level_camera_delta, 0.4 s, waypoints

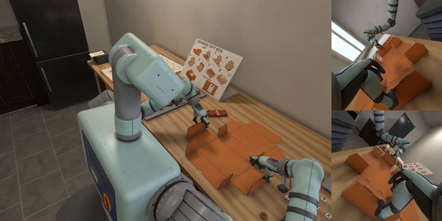R 358 681 496, -10 98 18, -48 -21 85, 32, tips 13 8 91, 13 69 91, 5 37 63. L 175 682 766, 13 98 -16, -61 21 77, 32, tips 13 -9 91, 13 -69 91, 5 -37 63. Base. Camera 757, 0 61 79, 100 0 0

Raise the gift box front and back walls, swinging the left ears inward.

R501469498497500499499t500501500i500500500m500500500 L499468502502500502499t500499500i500500500m500500500
